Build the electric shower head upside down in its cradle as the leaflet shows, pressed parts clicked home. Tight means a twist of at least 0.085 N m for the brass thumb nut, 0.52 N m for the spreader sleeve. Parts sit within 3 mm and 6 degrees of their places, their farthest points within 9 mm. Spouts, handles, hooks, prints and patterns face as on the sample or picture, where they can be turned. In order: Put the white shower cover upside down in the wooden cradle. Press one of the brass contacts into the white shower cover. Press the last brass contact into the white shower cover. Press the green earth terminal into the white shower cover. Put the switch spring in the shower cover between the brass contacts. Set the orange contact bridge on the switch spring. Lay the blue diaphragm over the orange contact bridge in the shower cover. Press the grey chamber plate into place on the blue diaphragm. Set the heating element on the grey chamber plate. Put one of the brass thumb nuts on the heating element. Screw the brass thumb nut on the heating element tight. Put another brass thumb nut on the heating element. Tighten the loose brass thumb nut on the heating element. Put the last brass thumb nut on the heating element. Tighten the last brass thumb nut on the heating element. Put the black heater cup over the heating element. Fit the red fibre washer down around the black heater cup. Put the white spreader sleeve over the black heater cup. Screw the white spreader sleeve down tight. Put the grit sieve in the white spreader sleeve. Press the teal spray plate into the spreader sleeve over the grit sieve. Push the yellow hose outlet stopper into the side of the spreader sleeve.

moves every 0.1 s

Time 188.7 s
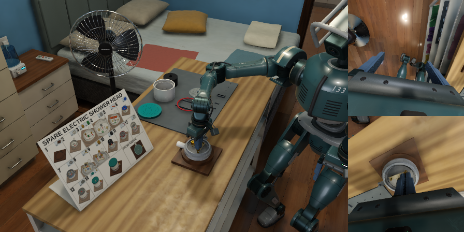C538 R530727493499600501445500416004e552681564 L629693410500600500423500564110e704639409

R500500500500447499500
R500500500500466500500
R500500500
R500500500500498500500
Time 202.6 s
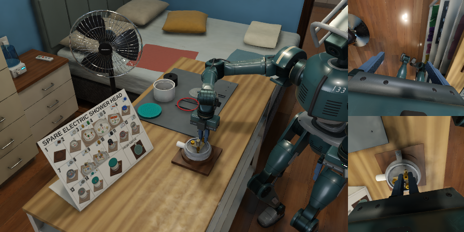C538 R536726502499600500590501457013e552683575 L629693410500600500423500564110e704639409

hold
hold
R500503500
R500506500
R500507500
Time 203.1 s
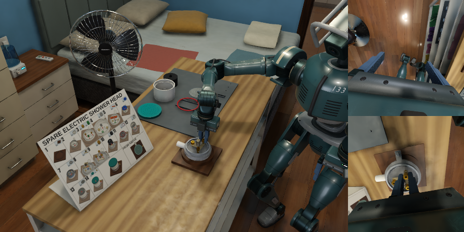C538 R536727502499600500590501457013e552683575 L629693410500600500423500564110e704639409

R500507500
R500507500
R500506500
hold
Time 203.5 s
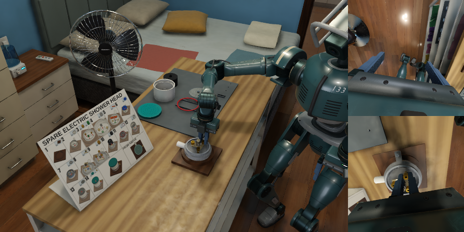C538 R536729502498600500590502457013e552684575 L629693410500600500423500564110e704639409

hold
R500502500500518500500
R500501500499537500500
R500501499499546500500
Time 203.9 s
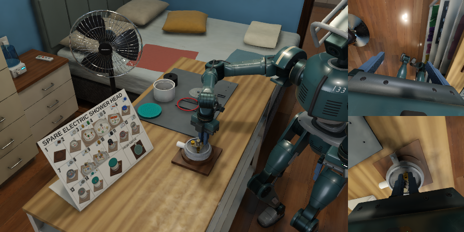C538 R536729503498600500571501429013e552685575 L629693410500600500423500564110e704639409

R500501499499547500500
R500501499500547500500
R500500499500546500500
R500500499499546500500
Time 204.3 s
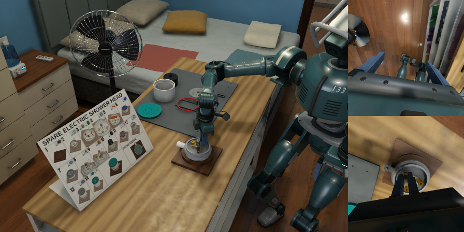C538 R536729503499600501511501401013e552686575 L629693410500600500423500564110e704639409

R500500499499543500510
R500500499499527500507
hold
R500500500500502500500
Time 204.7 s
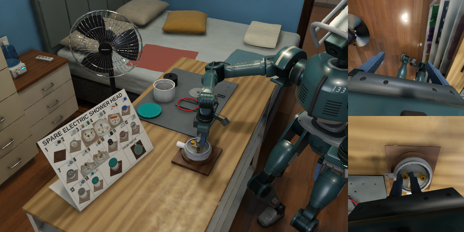C538 R536729502499600500478500402020e552686574 L629693410500600500423500564110e704639409

hold
R500499500
R500497500
R500494500
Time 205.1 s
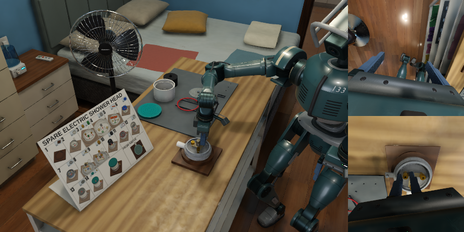C538 R536728502499600500478500402020e552686574 L629693410500600500423500564110e704639409

R500492500500500500487
R500494500
hold
hold
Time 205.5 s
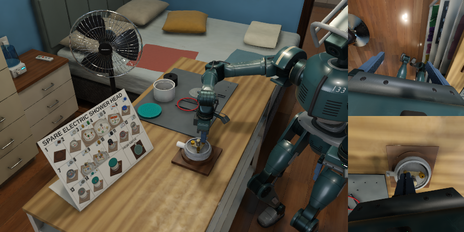C538 R536727502499600500478500402003e552685574 L629693410500600500423500564110e704639409

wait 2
R500501500
R500504500
R500507501500504500500
R500506501500524500500e500500502
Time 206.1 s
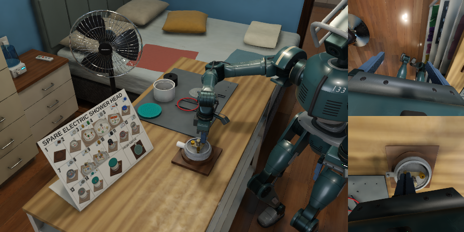C538 R536727502498600500472500404003e552686574 L629693410500600500423500564110e704639409

R500505501500546500500
R500505500500558500500
R501505500499561500500
R501505500499561500500
